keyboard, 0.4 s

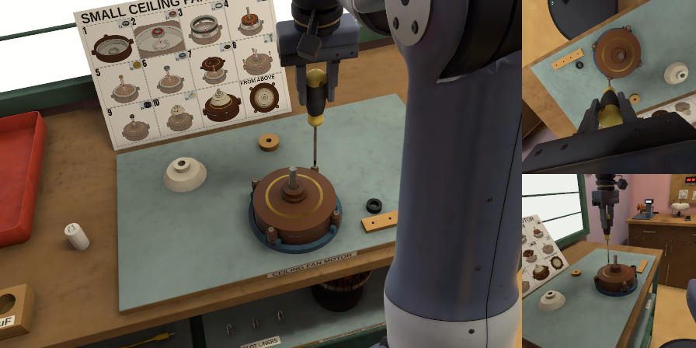R 53 432 565, 0 100 0, -100 0 -9, 33. Base. Camera 674, -6 73 68, 100 8 0

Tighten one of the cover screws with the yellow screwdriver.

> d2 w1 q51 x9
